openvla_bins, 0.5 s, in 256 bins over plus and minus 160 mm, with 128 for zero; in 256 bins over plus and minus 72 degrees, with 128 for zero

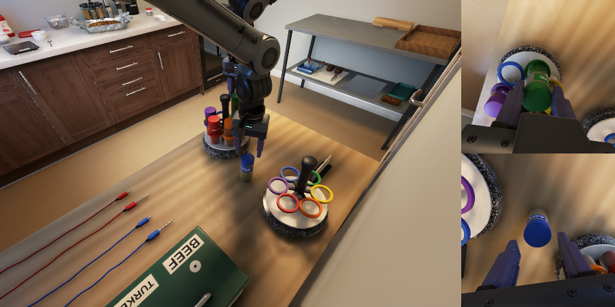R 55 -10 652, 1 71 70, -97 -17 18, 54. L 26 -210 768, 1 71 70, 87 34 -35, 40. Base. Camera 579, -1 -71 -70

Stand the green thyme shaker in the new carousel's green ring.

128 143 144 128 128 128 147 128 151 151 128 128 128 82 128 128 128
